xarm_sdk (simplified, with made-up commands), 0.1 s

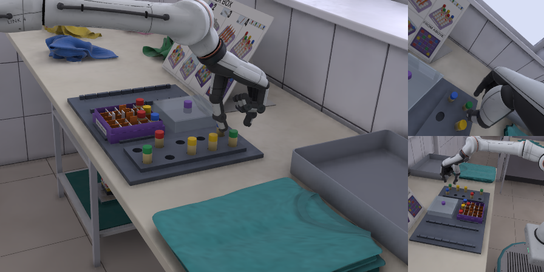R 767 -126 946, 4 1 -100, 100 -1 4, 25, tips 21 34 177, 22 99 178, 9 62 105, -14 57 93, -30 55 84. Base. Camera 138 -1096 1460, 44 79 -43, 88 -47 5
arm.set_servo_cartesian([766.9, -125.8, 946.2, 177.7, -0.4, 89.2])
arm.set_gripper_position(156)
arm.move_thumb(20.9, 34.1, 177.0)
arm.move_index(21.5, 99.1, 178.2)
arm.move_middle(8.6, 61.6, 105.3)
arm.move_ring(-14.2, 56.9, 93.4)
arm.move_little(-30.2, 55.5, 84.5)
base.move(0.0, 0.0, 0.0)

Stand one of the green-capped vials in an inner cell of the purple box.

arm.set_servo_cartesian([766.8, -125.6, 940.2, 177.6, -0.4, 89.2])
arm.set_gripper_position(104)
arm.move_thumb(22.0, 41.1, 177.0)
arm.move_index(21.5, 93.1, 178.2)
arm.move_middle(8.6, 61.5, 104.8)
arm.move_ring(-14.3, 56.8, 93.5)
arm.move_little(-30.4, 55.6, 84.8)
base.move(0.1, 0.2, 0.0)
